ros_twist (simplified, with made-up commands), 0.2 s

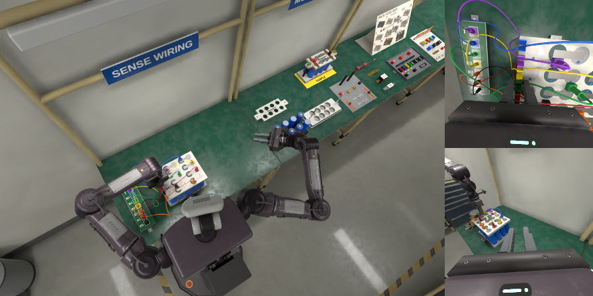R 347 -464 372, 67 66 -34, 70 -71 0, 18. L 432 63 170, 0 0 -100, 4 -100 0, 19. Base. Camera -55 68 1560, 33 -27 -91, -51 -86 7

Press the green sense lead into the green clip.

right_twist: {linear: {x: 0.000, y: 0.000, z: 0.000}, angular: {x: 0.00, y: 0.00, z: 0.00}}
right_gripper: {position: 0.018}
left_twist: {linear: {x: 0.001, y: 0.000, z: -0.005}, angular: {x: 0.00, y: 0.01, z: 0.00}}
left_gripper: {position: 0.019}
cmd_vel: {linear: {x: 0.000, y: 0.000}, angular: {z: 0.00}}
